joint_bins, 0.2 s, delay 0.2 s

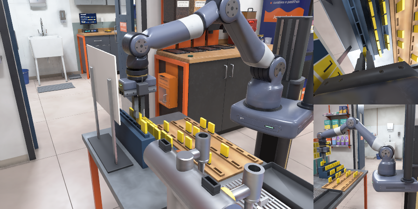R joints 16 55 47 -1 78 -91, 642 -165 970, 0 -1 -100, -97 26 0, 7. Torso joints 501. Base. Camera 1112 414 1281, -65 -68 -35, -72 69 -1

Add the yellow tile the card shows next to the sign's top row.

128 129 129 128 126 128 0 128 128 128 128
